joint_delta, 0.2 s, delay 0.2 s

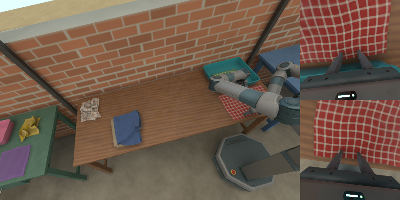R joints 61 0 -118 124 -138 94 133, 289 53 16, 21 0 -98, 0 -100 0, 58. L joints 66 21 -98 96 -113 77 -101, 528 53 14, -3 0 -100, 1 100 0, 58. Torso joints 796. Base. Camera -113 903 1198, 56 -4 -83, -23 -97 -11

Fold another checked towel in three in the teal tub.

R499500497496499495499493 L498499499497499498498494 T499 B500500500
